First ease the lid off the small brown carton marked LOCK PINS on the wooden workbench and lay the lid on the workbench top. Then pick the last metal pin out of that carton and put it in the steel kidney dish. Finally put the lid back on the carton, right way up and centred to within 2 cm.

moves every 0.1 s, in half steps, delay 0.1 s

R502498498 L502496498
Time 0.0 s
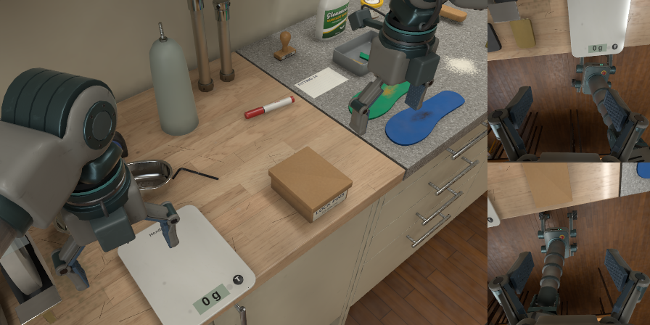C547 R549606370500600500588500548096e629565370 L462607311501600500587499548096e442567236

B505498499
B517494496
B528490493
B531488493
B524491495
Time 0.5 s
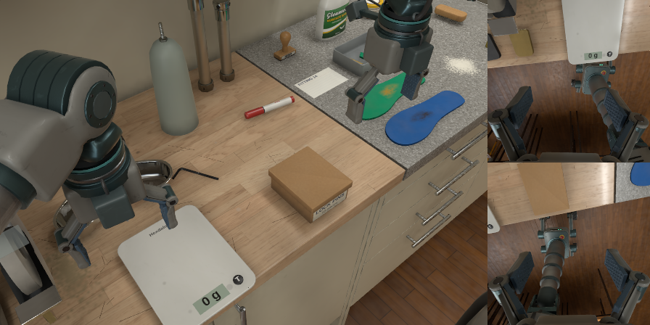C547 R549605379500600501588500547096e629565377 L460607321501600501588499547096e440567244

hold
hold
L501494478
hold
hold
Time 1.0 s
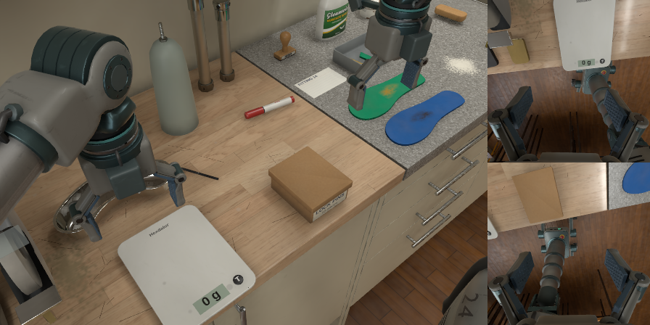C547 R550605383499600500589500546096e629565383 L462607326501600501588499547096e439567251

hold
hold
hold
hold
hold
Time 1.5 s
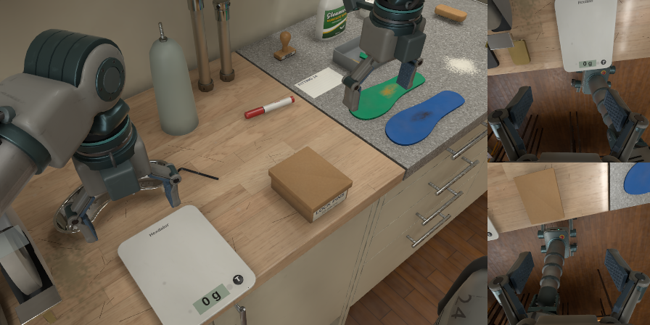C547 R549605384500600500589500546096e629565382 L461607326501600500588499547096e439567252

R501518504502498502460 L520508513502498500460
R501540506503494507460 L541520528504496501460
R501562513506490510460 L561530540506496501460
R502576517508488512460 L573536549506496501460
R502584517508488512460e522544513 L578540554508494500460e519480564
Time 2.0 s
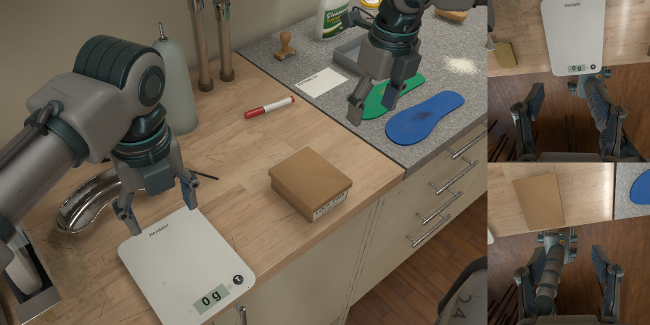C547 R549619387494600504585503552044e633572385 L472614335500600503587498549048e441565261

R500582516505488513460e524542511 L580542555510494500460
R501572513506488511469 L581540553510494500467
R500560510506490510500 L581540551508494500500
R500542508505494507500 L579542552508494500500
R501526504503496507500 L578542554510494500500e540494580
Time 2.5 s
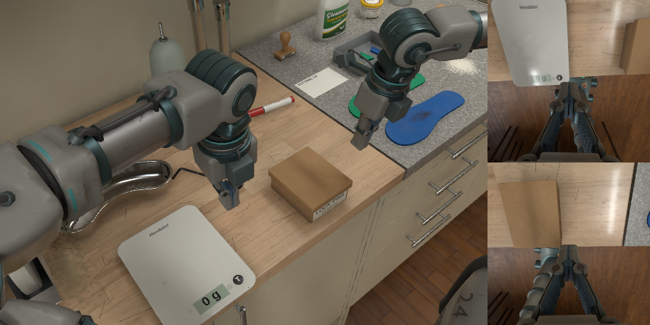C547 R548637390485599508580508560000e637581387 L491625349498600510584496554000e447561276

R502512500 L579540552510494500500e546494580
L577540550510496500500e548500578
L572536547508496500500e547506574
L560532542508496500500e543508563
R498496498 L544522532506496499500
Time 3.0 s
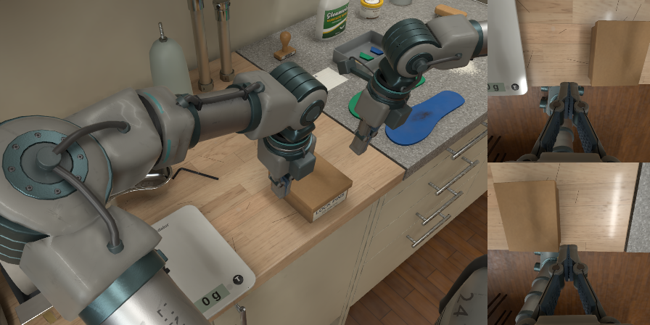C547 R549640391482598508579509561000e638583388 L513637364496598517581493558000e462560301

L529514519504498499500
L513504507
hold
L498498498
hold
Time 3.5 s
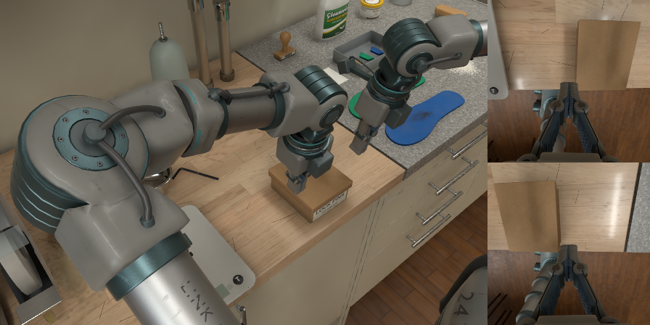C547 R549639391482598508579509561000e638583388 L517639367497598519581492558000e464561304

hold
hold
R499496496 L499494496
R499494496
R499494496 L499494496
L499496496
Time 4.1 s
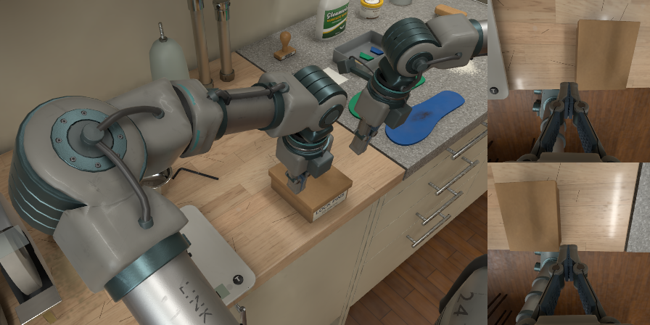C547 R549639391482598508579509561000e638583388 L516639367497598519581492558000e464561304

hold
hold
R485514511 L489516512
R470534524 L479536528
R465548529 L476550536
R467552528 L479552532
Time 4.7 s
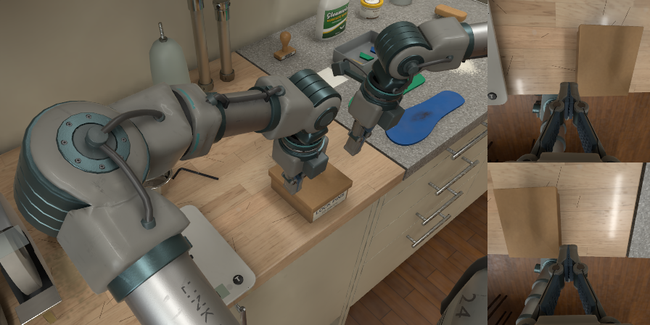C547 R545644395482598508579509561000e633587389 L514644371497598518581492558000e464566307

R479546514e474518507 L490546518502500500500e505526522
R490534500 L501534504
R494516490 L508516502
R490502488 L511502505
L507496504
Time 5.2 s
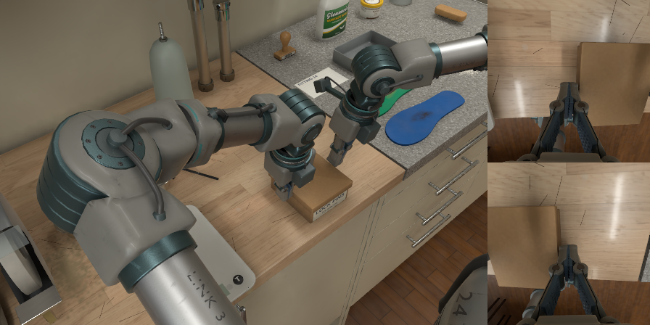C547 R540654397482598508579509561000e629589391 L513654376496598519581492558000e466570312

R495492495 L504492501
R495486495 L504486499
R497478493 L504478499
R497470493 L504470499
R495466495 L504466499
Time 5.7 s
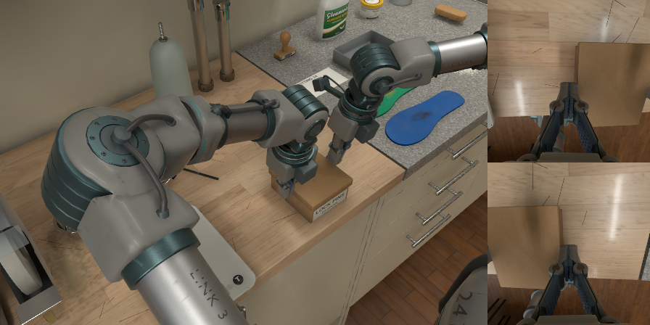C547 R540652397483598509579508561000e629588390 L513652376496598518581492559000e466569311

R495468495 L502468498
R497474493 L502474498
R497484493 L504484499
R497492495
hold
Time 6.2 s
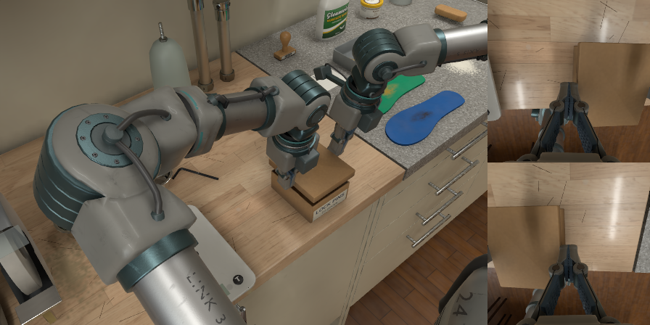C547 R540646397483598509579508561000e629586390 L513646376496598519581492559000e465567309

hold
R499494512 L506494518
R503494533 L512494539
R507496553 L516496557e535514536
R510496566 L519496570
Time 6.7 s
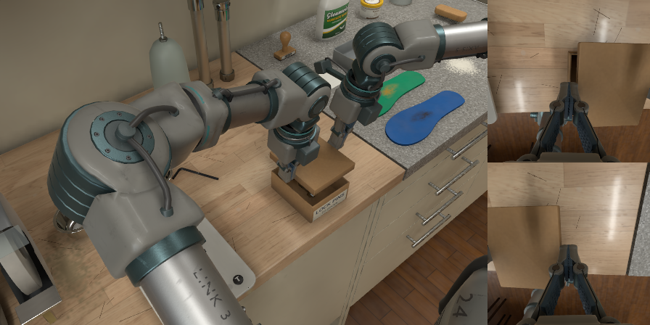C547 R541646402483598509579508561000e630587390 L514646381496598518581493559000e467568312

R511494570 L522494575
R511494572 L522494575
R509492572 L522492577
R509494570 L522494577
R506496565e481504502 L521498570
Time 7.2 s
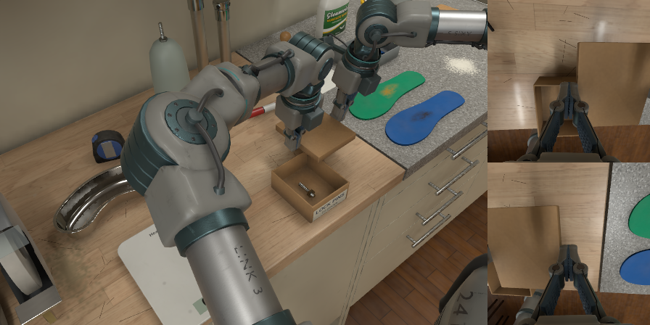C547 R545646423483598508579508561000e630589390 L518646402495598518580493559000e480575323

R504500556 L520502560
R502514539 L517516543
R498534520 L512534527
R494548507 L510548512503502497500e517540514
R493552496 L508554502e512532511
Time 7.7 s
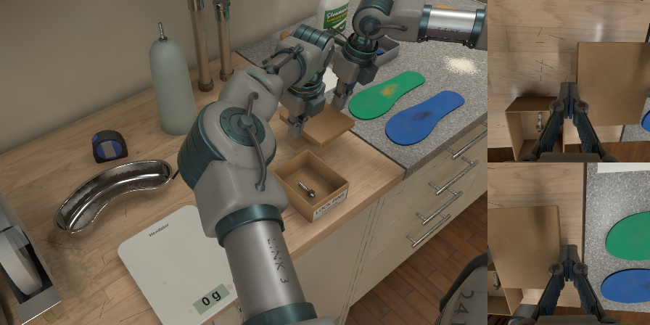C547 R548652436484598508579508561000e627592391 L520652415495598518580493559000e492584332

R492546492 L507546497
R493534492 L507536497
R494524490 L507524497
R493516492 L507518497
R493508492 L507508497
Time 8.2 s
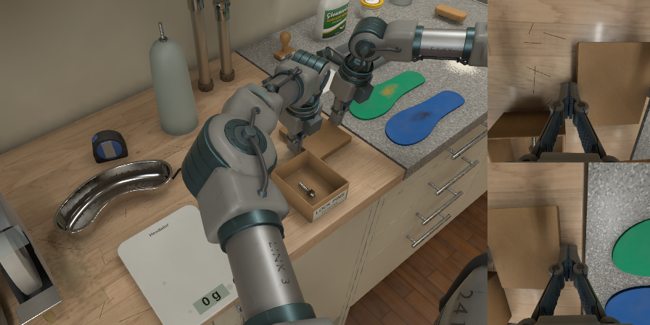C547 R548663436484598509579508561000e626598392 L520663415496598518580493559000e492590333

hold
hold
hold
R499496496 L501498494
R504492499 L496494489
R508472500 L494474489
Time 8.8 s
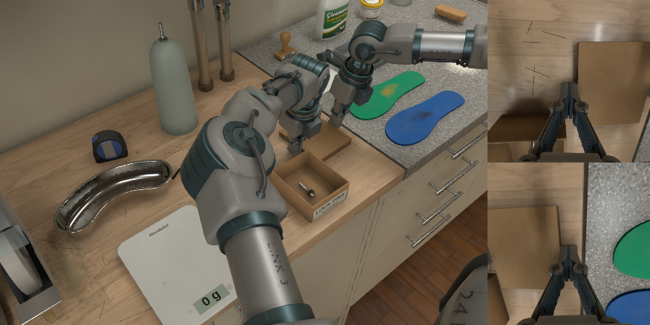C547 R548664436483598508579508561000e626599392 L520664415496598518581492559000e492591333

R511450496 L493452492
R522440482 L496434491
R531440470 L499426485500500500534
R529454470 L505440468494500499500e496466489
R521472478 L510460447490498498500
